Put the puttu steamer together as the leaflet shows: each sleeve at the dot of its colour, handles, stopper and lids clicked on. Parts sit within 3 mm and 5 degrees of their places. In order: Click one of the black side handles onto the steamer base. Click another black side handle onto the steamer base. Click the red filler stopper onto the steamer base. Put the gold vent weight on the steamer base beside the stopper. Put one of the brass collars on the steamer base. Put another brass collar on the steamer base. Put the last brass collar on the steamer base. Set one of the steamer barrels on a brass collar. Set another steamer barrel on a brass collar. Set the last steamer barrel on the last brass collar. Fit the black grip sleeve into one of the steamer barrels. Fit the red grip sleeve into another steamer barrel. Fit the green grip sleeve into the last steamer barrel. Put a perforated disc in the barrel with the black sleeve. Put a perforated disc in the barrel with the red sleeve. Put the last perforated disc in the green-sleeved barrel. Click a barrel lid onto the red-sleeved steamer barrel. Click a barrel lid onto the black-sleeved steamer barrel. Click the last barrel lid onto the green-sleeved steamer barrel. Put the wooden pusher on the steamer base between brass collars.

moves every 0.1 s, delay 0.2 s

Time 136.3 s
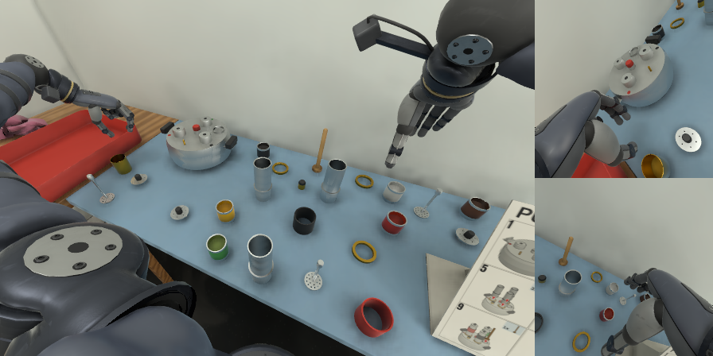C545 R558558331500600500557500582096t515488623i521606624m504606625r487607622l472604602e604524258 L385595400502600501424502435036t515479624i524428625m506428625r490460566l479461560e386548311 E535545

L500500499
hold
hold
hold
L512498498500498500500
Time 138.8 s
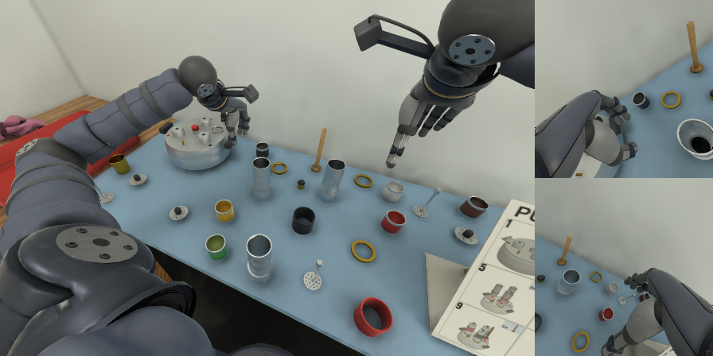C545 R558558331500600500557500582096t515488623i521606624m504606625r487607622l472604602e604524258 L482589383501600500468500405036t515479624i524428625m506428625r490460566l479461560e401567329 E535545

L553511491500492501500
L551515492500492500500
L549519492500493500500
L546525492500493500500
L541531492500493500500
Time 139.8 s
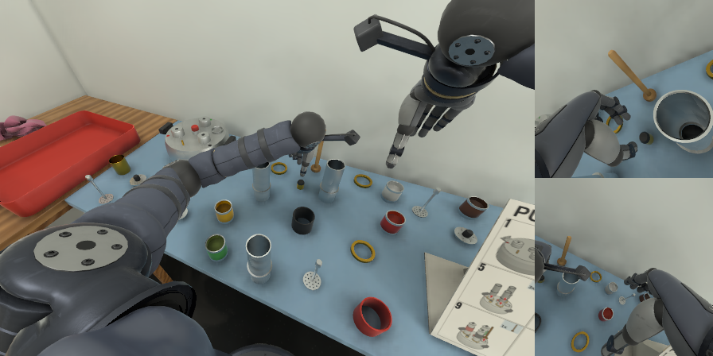C545 R558558331500600500557500582096t515488623i521606624m504606625r487607622l472604602e604524258 L527614376500600500492500400036t515479624i524428625m506428625r490460566l479461560e449592342 E535545

L500504500
hold
hold
L500507499
L500514498499500500500
L500518498
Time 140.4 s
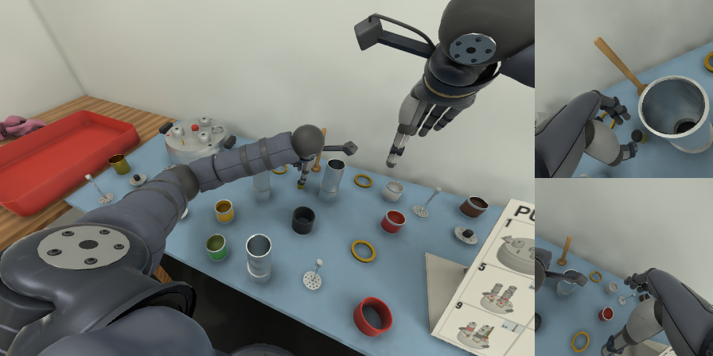C545 R558557331500600500557500582096t515488623i521606624m504606625r487607622l472604602e604524258 L527619376500600500492500400036t515479624i524428625m506428625r490460566l479461560e448594341 E535545

L500517500
L500515500
L500511500
L500506499
hold
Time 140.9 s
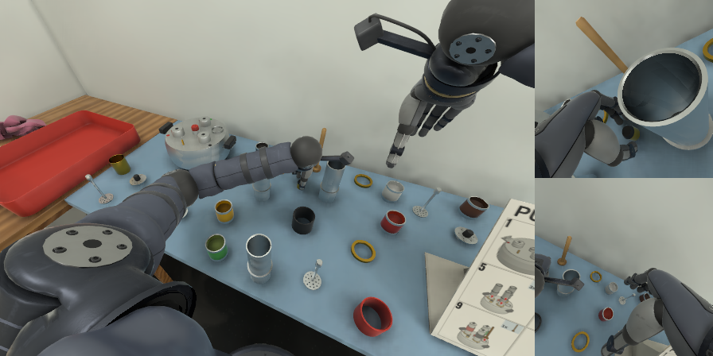C545 R558557331500600500557500582096t515488623i521606624m504606625r487607622l472604602e604524258 L527627375500600499492499400036t515479624i524428625m506428625r490460566l479461560e447597339 E535545

hold
L500500500
Lt500496500i500504500m500504500
Lt500495500i500505500
Lm500504500
Lt500496500i500505500m500505500
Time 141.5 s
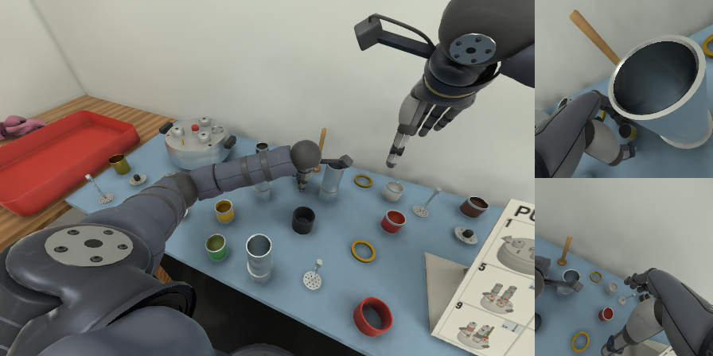C545 R558557331500600500557500582096t515488623i521606624m504606625r487607622l472604602e604524258 L527629375500600499492499400033t515477624i524430625m506429625r490460566l479461560e447598339 E535545

Lt500496500i500505500
Li500505500m500505500
Lt500496500i500505500m500505500
Lt500496500i500505500m500505500
Lt500501500i499505500m500499500
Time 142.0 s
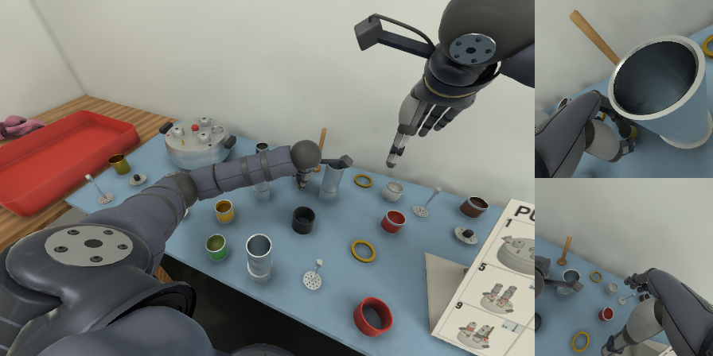C545 R558557331500600500557500582096t515488623i521606624m504606625r487607622l472604602e604524258 L527629375500600499492499400020t515471624i524437625m506436625r490460566l479461560e447598339 E535545

Lt500497499i499501499m500501499
Lt501491497i499502498m500504498r500500498l500500498
Lt501489497i499502498r500500497l500500497
L500498500t501492498i499503499
L500488500t500492498i499504499r500500497l501500497
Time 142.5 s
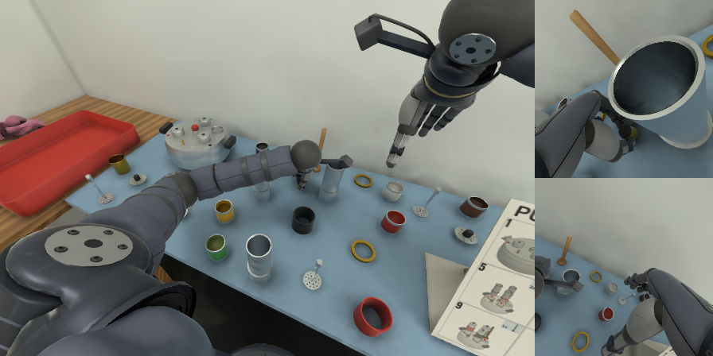C545 R558557331500600500557500582096t515488623i521606624m504606625r487607622l472604602e604524258 L527629375500600499492499400017t515470624i524439625m506438625r490460565l479461559e447598339 E535545

L499475500r500500497
L495462501l501499498
L489454503500502500500m500505498r500500497l500499498e494480510
L477456507500504500500t501490498i500505499l500500498e481477509
L466461510500505500500t501489498m500506498r500500497l500500498
